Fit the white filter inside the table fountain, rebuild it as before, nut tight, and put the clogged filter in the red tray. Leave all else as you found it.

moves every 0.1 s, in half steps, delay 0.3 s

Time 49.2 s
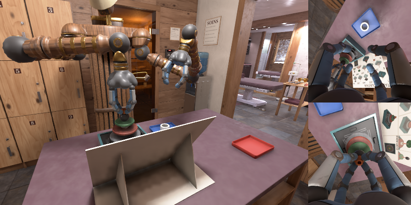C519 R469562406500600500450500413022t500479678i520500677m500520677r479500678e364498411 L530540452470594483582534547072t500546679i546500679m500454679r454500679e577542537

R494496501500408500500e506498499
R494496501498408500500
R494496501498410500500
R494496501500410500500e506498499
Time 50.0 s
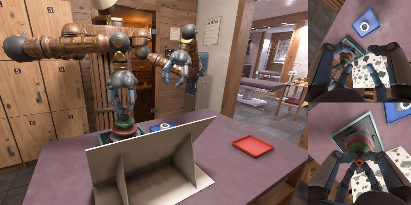C519 R469562406500600501578500437021t500479678i520500677m500520677r479500678e364498411 L530540452470594483582534547072t500546679i546500679m500454679r454500679e577541537

R496496499500410500500
R496496499500410500500e502496500
R496496499498410500500
R496496499498410500500
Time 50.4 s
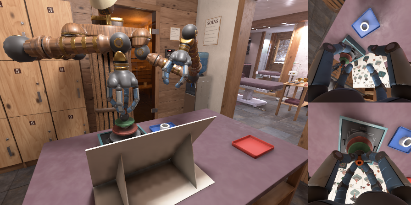C519 R469562406500600501600500503021t500479678i520500677m500520677r479500678e365498411 L530540452470594483582534547072t500546679i546500679m500454679r454500679e577541537

R496496499500410500500e502500500
R496496499500410500500
R496496499498408500500e502498500
R496496499498408500500
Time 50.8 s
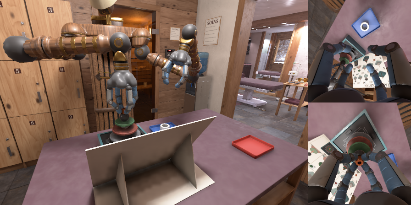C519 R469562406500600500574500567021t500479678i520500677m500520677r479500678e365498411 L529540452470594483582534547072t500546679i546500679m500454679r454500679e577541537

R496496499500410500500e502500500
R496496499500410500500
R496496499500410498500e502500500
R496496499500410498500
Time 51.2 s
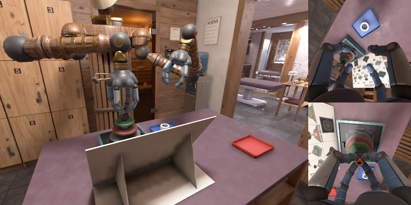C519 R469562406499600500512500599021t500479677i520501677m500520677r479500678e365497411 L529540452470594483582534547072t500546679i546500679m500454679r454500679e577541537

R496496501498408500500e504498499
R498496500498408500500
R498496500500418500500
R496496501500454500500
